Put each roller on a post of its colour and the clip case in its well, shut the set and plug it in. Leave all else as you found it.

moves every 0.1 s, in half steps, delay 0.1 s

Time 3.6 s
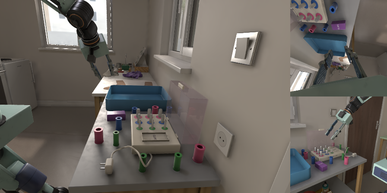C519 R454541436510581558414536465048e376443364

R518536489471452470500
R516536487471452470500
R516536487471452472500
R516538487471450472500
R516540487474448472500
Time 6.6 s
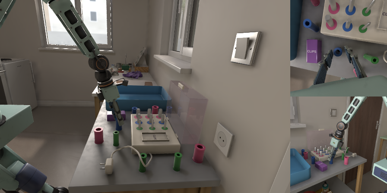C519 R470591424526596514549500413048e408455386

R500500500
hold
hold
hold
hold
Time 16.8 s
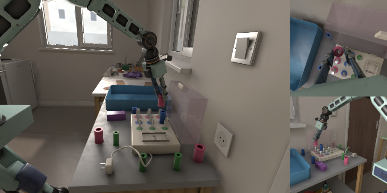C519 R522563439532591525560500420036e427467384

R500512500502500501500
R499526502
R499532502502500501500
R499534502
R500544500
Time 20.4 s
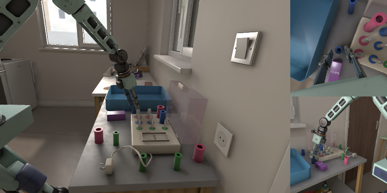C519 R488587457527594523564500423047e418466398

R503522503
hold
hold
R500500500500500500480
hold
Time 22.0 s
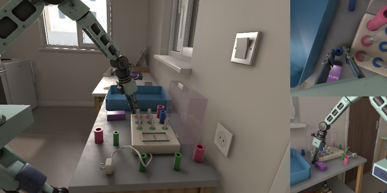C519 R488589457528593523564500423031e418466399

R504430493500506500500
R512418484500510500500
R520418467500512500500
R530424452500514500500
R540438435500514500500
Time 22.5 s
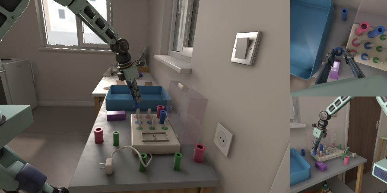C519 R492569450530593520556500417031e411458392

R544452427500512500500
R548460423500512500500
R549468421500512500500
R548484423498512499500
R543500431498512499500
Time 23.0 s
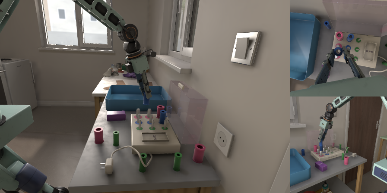C519 R505559429532593516546500411031e412456383

R528518455500510500500
R513532479500508500500
R504524495
R500508500
hold
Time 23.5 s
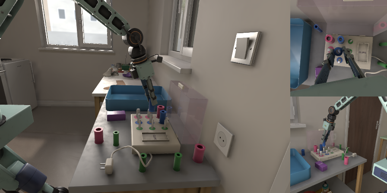C519 R509564423533593514541500409031e415457382

hold
R497512503
R496524502
R496532502
R499532502
R500544500
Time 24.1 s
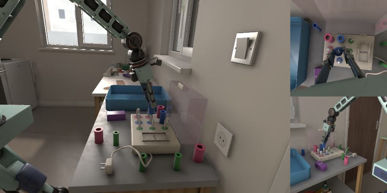C519 R508569423533593514541500409031e417459384

R500552500
R498546499
R498532499
hold
R498504499
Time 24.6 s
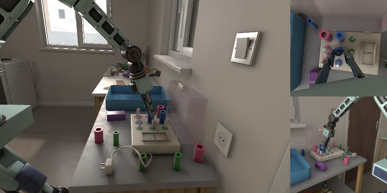C519 R508580423534593514541499409031e421462385

hold
hold
R498500499500502500510
hold
hold
hold
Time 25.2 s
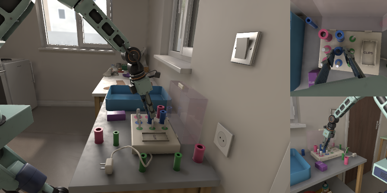C519 R508580423534593514540500408041e420462385

R499488502
R494466498499500502500
R476454485499504504500
R452460464498508506500
R432482447498508506500
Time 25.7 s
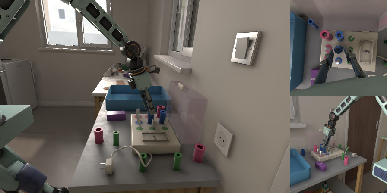C519 R504573421532594513538500408041e414457383

R424504438498508506500
R420520431498510506500
R420522434498510506500
R421522435496508507500
R421522435496508507500
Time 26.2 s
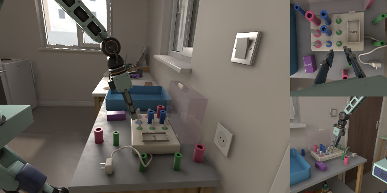C519 R485575405529595510531500405041e403450376

R435524444498508506500
R454524461498506506500
R477520480
R492510493
R498502499
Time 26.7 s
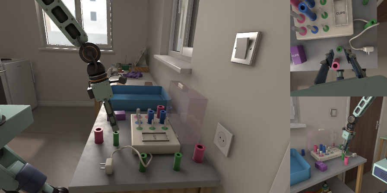C519 R470581393525597507525500403041e397448372

hold
hold
R503520500
R506540500502502501500
R507548501
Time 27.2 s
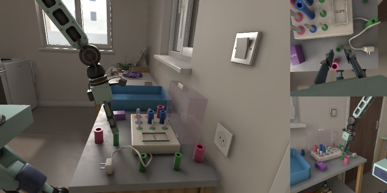C519 R471585393524597507525500403041e401449373

R506542502
R502524501
R500508500
hold
R500500500500500500479
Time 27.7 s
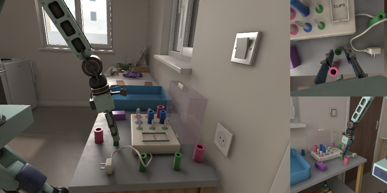C519 R471591393524597507525500403041e406451375

hold
hold
hold
hold
hold
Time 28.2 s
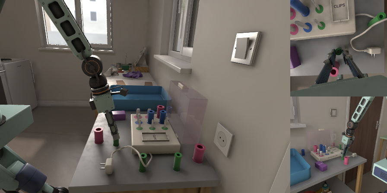C519 R471591393524597507525500403024e406451375

R500500500500500500495
hold
hold
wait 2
R500478500498498499500
R503452503
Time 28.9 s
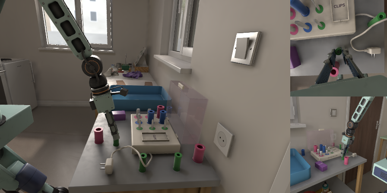C519 R472589393525597506525500403024e405451375

R510426506500498500500
R522414511500498500500
R543418521500496500500
R562436532
R579454537500498500500
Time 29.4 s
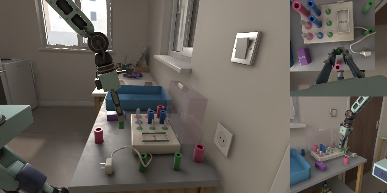C519 R478570396525597507527500404024e396447372

R591464536
R593474533501498498500
R596478530
R597478528501498498500
R598480527
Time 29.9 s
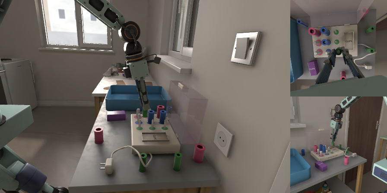C519 R506561406524597507529499404024e413456378

R595486524501498498500
R587496522503498497500
R561514515
R530530508
R509522502
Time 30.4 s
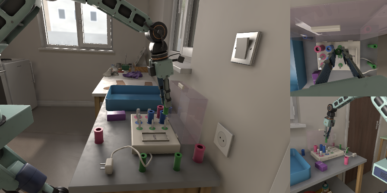C519 R524562411525597508530500405024e428467382

R500508500
hold
hold
R498512499
R496524499
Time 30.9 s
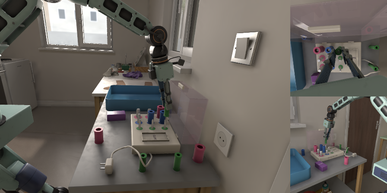C519 R524564411525596508530500405024e428467382

R496532499
R498532499
R498542499
R500552500
R500546500e514516512
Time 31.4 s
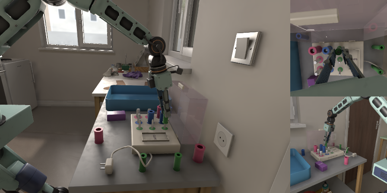C519 R524575411525596508530500405024e431470383

R498532499
R498516499
hold
hold
R498502499499500502510
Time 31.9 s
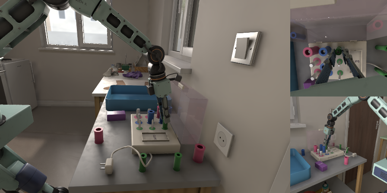C519 R524579411525596508530500405024e432471384

hold
hold
R500498500
R500494500500500500507
R498474499
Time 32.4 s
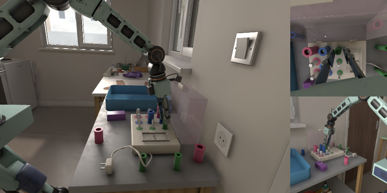C519 R524579411525597508530500405039e432471384

R495456490501504498500
R497456458501512496500
R503474423500518494500
R507498403501518496500
R507516393501516496500
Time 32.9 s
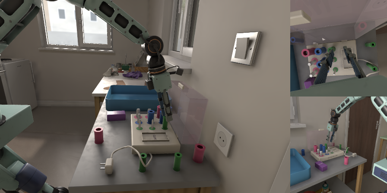C519 R524572397529596505520500402041e427465378

R510522390500516494500
R509522392500516494500
R509522394501516496500
R509524397501516496500
R508526423498514496500
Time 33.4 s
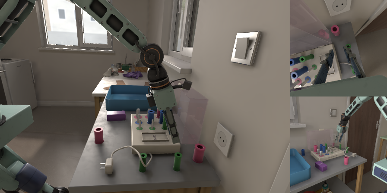C519 R526578367534594502505500400041e429465367

R506524453500510497500
R504514480
R501504493498502499500
hold
hold
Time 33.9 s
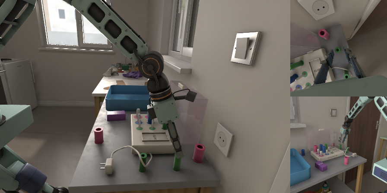C519 R527581361536593500500500400041e430466366

R503520503
R505540507
R508546507
R506540502
R504524498
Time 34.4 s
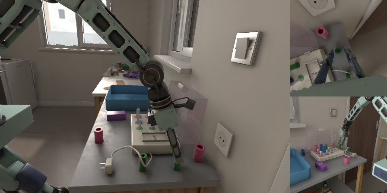C519 R528589362535594500500500400041e434469366

hold
hold
R500498500500502500479
hold
R502500501500500500500
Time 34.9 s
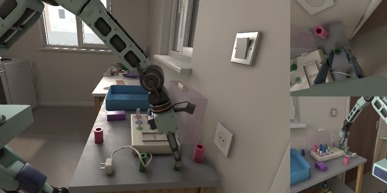C519 R529591362536593499499500400033e435471366

R500500500
hold
hold
R500500500500500500495
hold
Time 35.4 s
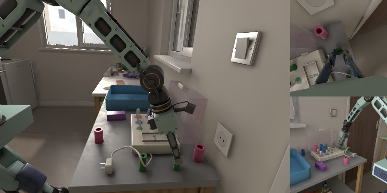C519 R529591362536593500500500400024e435471366

hold
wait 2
R500478503500498500500
R499454507500494500500
R490434523500488500500
R482432545500486500500
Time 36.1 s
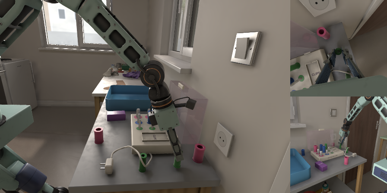C519 R528584363536593501503499400023e431467366

R473440572500484500500
R467456585500486500500
R464462591500486500500
R464464588502486501500
R464466588502484501500
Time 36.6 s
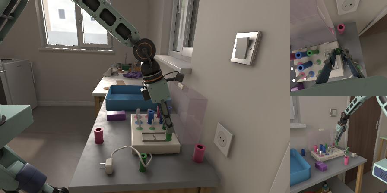C519 R520570384536593505516500401023e420459372

R464466588502486501500
R464464588500486500500
R465468583500486500500
R476490559500488500500
R487510534502492501500
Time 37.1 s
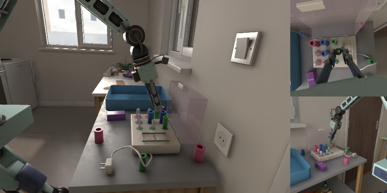C519 R511561407535593510529500404023e413455378

R495514515502494501500
hold
R500500500
hold
R500502500
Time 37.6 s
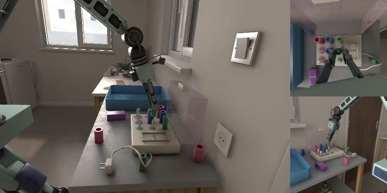C519 R510564409534593512532500405023e413455378

R500512500499500502500
R500524503
R500530503500500503500
R500534500
R500542497
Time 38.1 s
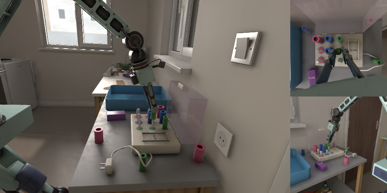C519 R510569410532594511533500405023e417458379

R500552500
R499546502
R498532499
R500514500
R500506500
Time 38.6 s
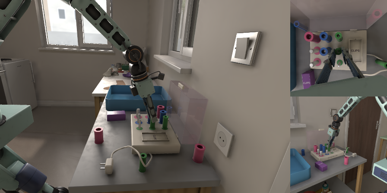C519 R510579410532594512533500405023e421461380

hold
hold
R500502500500502500510
hold
R500500500
hold
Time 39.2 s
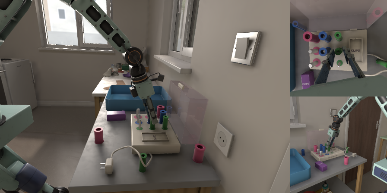C519 R510580410533594511532500405034e421461380

R497486500
R494466500499498502500
R474456493497496503520
R444460486499496504500
R416476481498496506500
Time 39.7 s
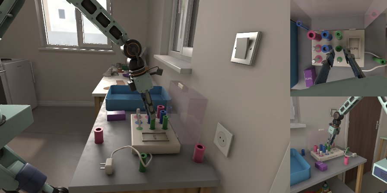C519 R503572408531595511534500406043e414456378

R405498479496496507500
R401516481496494507500
R399520479496494507500
R396518477496496507500
R396518477496496507500
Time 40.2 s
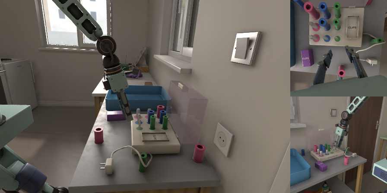C519 R476575402525596510538500407054e398448373

R400518478496496507500
R402518479496496507500
R418520482498496506500
R442522487498496506500
R471518494
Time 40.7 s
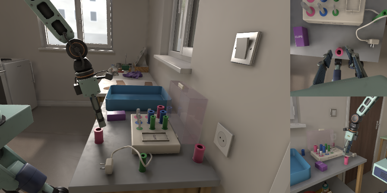C519 R453580397520598509541500409054e387445369

R489510498
hold
hold
hold
R503520500
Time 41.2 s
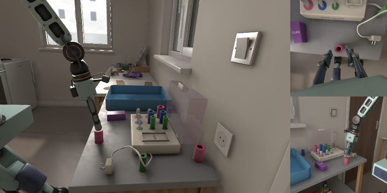C519 R452581397519598508542500409054e388445370

R506540500
R507548501
R504540501
R500524500
hold
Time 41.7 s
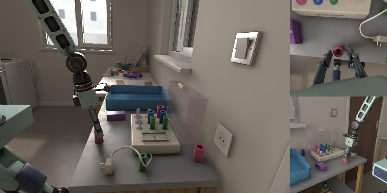C519 R453591397519598508542500409054e398448374

R500500500
R500500500500500500479
hold
hold
hold
